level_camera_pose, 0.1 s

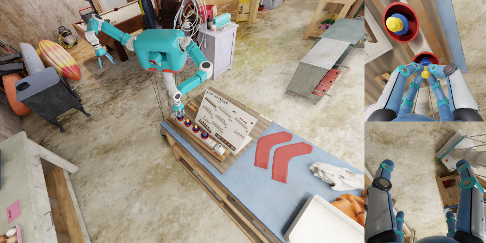R -739 613 1201, 1 100 -1, 94 -1 -34, 126, tips 0 -73 123, 72 0 123, 0 72 123, -72 0 123. L -141 881 772, 0 100 0, -49 0 -87, 11, tips 0 13 122, 12 0 123, 0 -11 123, -12 0 123. Base. Camera 1849, -11 78 62, 99 14 0
R315653550501600499594499466126t500500500i500500500m500500500r500500500 L465720443500600500451500413011t500500500i500500500m500500500r500500500 B500500500

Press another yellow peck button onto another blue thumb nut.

R315653550501600498594499466126 L465720443500600499452500413000t500499500i499500500m500501500r501500500
